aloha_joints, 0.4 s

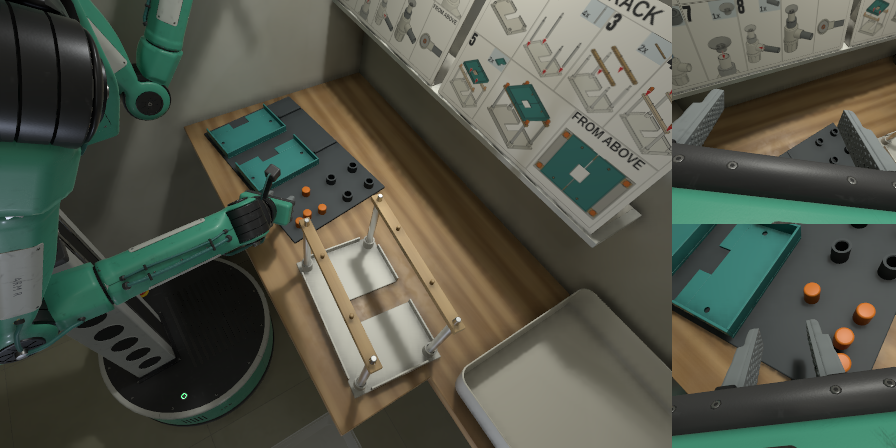R joints -32 -4 -5 116 34 -48 123, 364 -91 873, 58 52 -63, 67 -74 1, 42. L joints 15 -4 2 134 25 -93 157, 555 154 1233, 75 -45 -48, -54 -84 -6, 110. Torso joints 848. Base. Camera 137 -609 1610, 34 44 -83, 84 -54 6
[0.258, -0.066, 0.031, 2.347, 0.444, -1.626, 2.744, 1.00, -0.557, -0.071, -0.094, 2.028, 0.597, -0.845, 2.147, 0.38, 0.848, 0.000, 0.000, 0.000]

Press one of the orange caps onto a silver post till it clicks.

[0.259, -0.066, 0.030, 2.349, 0.442, -1.629, 2.746, 1.00, -0.414, -0.153, -0.084, 1.975, 0.397, -0.952, 2.291, 0.38, 0.848, 0.000, 0.000, 0.000]
